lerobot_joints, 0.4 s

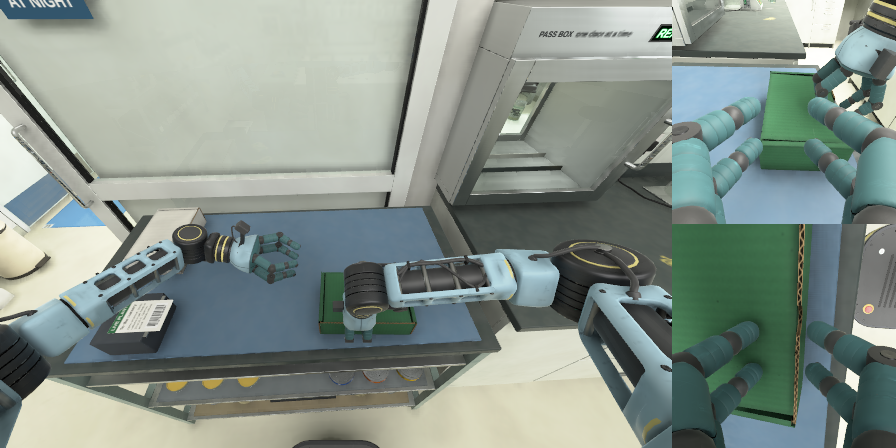R joints 74 29 -100 117 56 -81 -87, 386 -46 960, 22 0 -98, -98 0 -22, 34, tips 19 -26 131, 19 24 130, -19 25 131, -19 -26 131. L joints 44 51 -60 84 144 -61 -3, 485 104 1054, -1 -97 -24, -100 0 3, 34, tips 18 25 131, 19 -25 131, -19 -25 131, -19 25 131. Torso joints 821. Base. Head 0 45. Camera 134 1 1523, 71 0 -71, 0 -100 0
{"right_j1.pos": 73.9, "right_j2.pos": 29.2, "right_j3.pos": -100.0, "right_j4.pos": 116.8, "right_j5.pos": 56.2, "right_j6.pos": -81.3, "right_j7.pos": -87.2, "right_grip.pos": 30, "right_thumb_x.pos": 18.5, "right_thumb_y.pos": -25.6, "right_thumb_z.pos": 130.7, "right_index_x.pos": 18.6, "right_index_y.pos": 24.5, "right_index_z.pos": 130.5, "right_middle_x.pos": -18.6, "right_middle_y.pos": 25.1, "right_middle_z.pos": 130.6, "right_ring_x.pos": -18.6, "right_ring_y.pos": -25.8, "right_ring_z.pos": 130.7, "left_j1.pos": 43.7, "left_j2.pos": 51.2, "left_j3.pos": -60.4, "left_j4.pos": 84.2, "left_j5.pos": 143.6, "left_j6.pos": -60.7, "left_j7.pos": -3.2, "left_grip.pos": 30, "left_thumb_x.pos": 18.4, "left_thumb_y.pos": 24.9, "left_thumb_z.pos": 131.3, "left_index_x.pos": 18.6, "left_index_y.pos": -24.9, "left_index_z.pos": 131.0, "left_middle_x.pos": -18.6, "left_middle_y.pos": -25.3, "left_middle_z.pos": 131.4, "left_ring_x.pos": -18.6, "left_ring_y.pos": 24.6, "left_ring_z.pos": 130.9, "t1.pos": 820.6, "forward.pos": 0.0, "left.pos": 0.0, "turn_left.pos": 0.0, "pan.pos": 0.0, "tilt.pos": 44.9}

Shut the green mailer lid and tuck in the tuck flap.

{"right_j1.pos": 75.1, "right_j2.pos": 29.6, "right_j3.pos": -98.7, "right_j4.pos": 117.7, "right_j5.pos": 58.5, "right_j6.pos": -82.5, "right_j7.pos": -87.7, "right_grip.pos": 29, "right_thumb_x.pos": 18.5, "right_thumb_y.pos": -24.3, "right_thumb_z.pos": 130.9, "right_index_x.pos": 18.6, "right_index_y.pos": 24.7, "right_index_z.pos": 130.5, "right_middle_x.pos": -18.6, "right_middle_y.pos": 24.5, "right_middle_z.pos": 130.6, "right_ring_x.pos": -18.6, "right_ring_y.pos": -23.8, "right_ring_z.pos": 131.5, "left_j1.pos": 43.6, "left_j2.pos": 51.3, "left_j3.pos": -60.3, "left_j4.pos": 84.3, "left_j5.pos": 143.6, "left_j6.pos": -60.8, "left_j7.pos": -3.1, "left_grip.pos": 30, "left_thumb_x.pos": 18.4, "left_thumb_y.pos": 25.4, "left_thumb_z.pos": 131.2, "left_index_x.pos": 18.6, "left_index_y.pos": -24.8, "left_index_z.pos": 131.1, "left_middle_x.pos": -18.6, "left_middle_y.pos": -25.5, "left_middle_z.pos": 131.0, "left_ring_x.pos": -18.6, "left_ring_y.pos": 24.1, "left_ring_z.pos": 131.0, "t1.pos": 820.3, "forward.pos": 0.0, "left.pos": 0.0, "turn_left.pos": 0.0, "pan.pos": 0.0, "tilt.pos": 44.8}
